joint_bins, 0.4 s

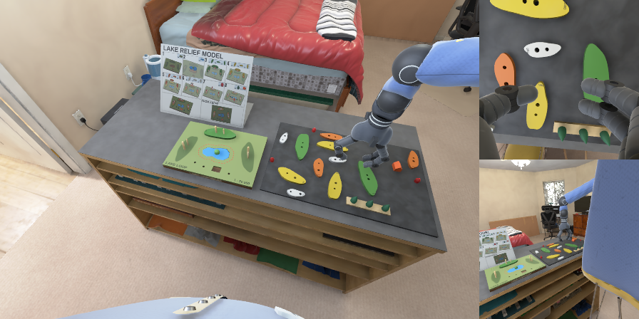R joints 108 45 -124 112 -65 3 -113, 704 -290 87, 1 1 -100, -5 -100 -1, 54, tips 0 -39 164, 15 38 165, -15 38 165. Torso joints 769. Base. Camera 131 8 718, 61 13 -78, 20 -98 -1

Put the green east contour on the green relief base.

119 151 129 125 126 119 61 92 128 128 128 128 128 128 128 128 128 129 128 128 128
